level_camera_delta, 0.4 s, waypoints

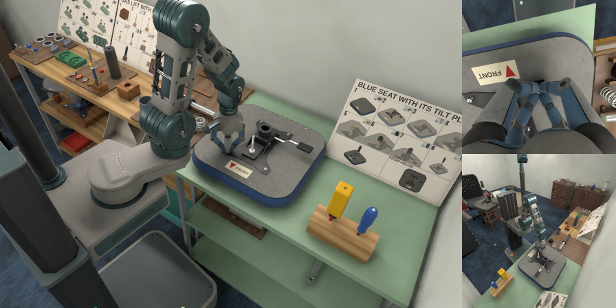R 8 833 837, 0 100 0, 0 0 100, 7, tips 0 -13 157, 14 0 157, 0 13 158, -13 0 157. Base. Camera 921, 2 72 69, 100 -2 0

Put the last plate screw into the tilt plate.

R500504500500500500493t500502499i497500499m500497498r502500499 B500500500
